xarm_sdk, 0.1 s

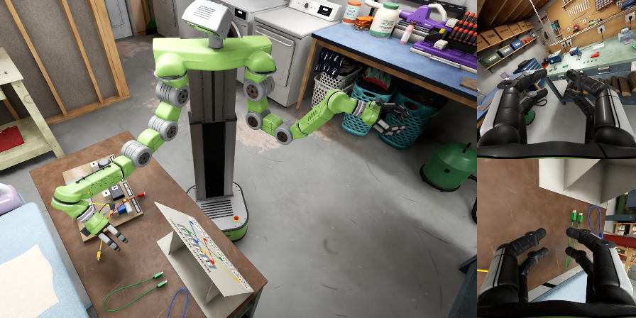R 582 -462 114, 37 53 -76, 66 43 62, 31, tips 19 -23 147, 18 23 147, -18 23 147, -18 -23 147. L 495 640 508, 54 83 -10, 71 -52 -48, 29, tips 18 23 147, 18 -23 146, -18 -23 146, -18 23 146. Base. Camera 1129 -162 1078, -68 19 -71, 21 98 6
right.set_servo_cartesian([582.4, -461.8, 114.3, 141.2, -11.0, 131.4])
right.set_gripper_position(206)
right.move_thumb(18.5, -23.3, 146.6)
right.move_index(18.4, 23.2, 146.6)
right.move_middle(-18.4, 22.9, 146.7)
right.move_ring(-18.4, -22.8, 146.7)
left.set_servo_cartesian([495.2, 640.1, 508.4, -102.0, -60.8, -22.4])
left.set_gripper_position(198)
left.move_thumb(18.4, 22.8, 146.7)
left.move_index(18.4, -22.6, 146.3)
left.move_middle(-18.4, -22.6, 146.3)
left.move_ring(-18.4, 22.6, 146.2)
base.move(0.0, 0.0, 0.0)

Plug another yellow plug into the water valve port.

right.set_servo_cartesian([573.9, -482.0, 108.4, 149.3, -1.9, 140.8])
right.move_index(18.4, 23.2, 146.7)
right.move_middle(-18.4, 22.9, 146.8)
right.move_ring(-18.4, -23.1, 146.6)
left.set_servo_cartesian([495.1, 640.0, 508.5, -102.0, -60.9, -22.4])
left.set_gripper_position(199)
left.move_thumb(18.4, 23.5, 147.0)
left.move_index(18.4, -22.9, 146.3)
left.move_middle(-18.4, -22.9, 146.3)
left.move_ring(-18.4, 22.9, 146.3)
base.move(0.1, 0.1, 0.0)
